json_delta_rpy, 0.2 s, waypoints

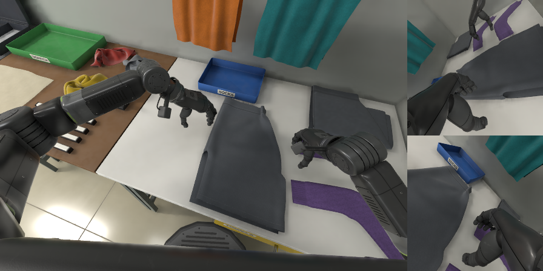R 368 -285 898, 0 0 -100, 100 -4 0, 68, tips 15 5 125, 21 89 126, 4 88 126, -12 88 122, -28 90 109. L 451 44 926, 0 0 -100, -22 98 0, 64, tips 15 -7 124, 21 -86 125, 4 -87 125, -13 -87 122, -28 -89 109. Base. Head 3 56. Camera 66 3 1433, 55 3 -83, 5 -100 0

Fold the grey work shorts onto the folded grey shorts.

{"right": {"position": {"x": 3.0, "y": 8.8, "z": -4.1}, "rotation": {"roll": 0.1, "pitch": 0.0, "yaw": -0.8}, "grip": 0.63, "thumb": {"thumb_x": 0.5, "thumb_y": 9.3, "thumb_z": -0.5}, "index": {"index_x": 0.0, "index_y": -3.3, "index_z": 0.1}, "middle": {"middle_x": 0.0, "middle_y": -1.4, "middle_z": 0.0}, "ring": {"ring_x": 0.0, "ring_y": -1.1, "ring_z": 0.0}, "little": {"little_x": 0.1, "little_y": -1.8, "little_z": 0.6}}, "left": {"position": {"x": 0.9, "y": -10.5, "z": -7.3}, "rotation": {"roll": 0.1, "pitch": 0.0, "yaw": 8.6}, "thumb": {"thumb_x": 0.1, "thumb_y": -0.1, "thumb_z": 0.0}, "index": {"index_x": 0.0, "index_y": -0.2, "index_z": 0.0}, "middle": {"middle_x": -0.1, "middle_y": 0.6, "middle_z": -0.1}, "ring": {"ring_x": 0.0, "ring_y": -0.2, "ring_z": 0.0}, "little": {"little_x": 0.1, "little_y": 0.0, "little_z": 0.1}}, "base": {"forward": 0.0, "left": -0.1, "turn_left": 0.0}}
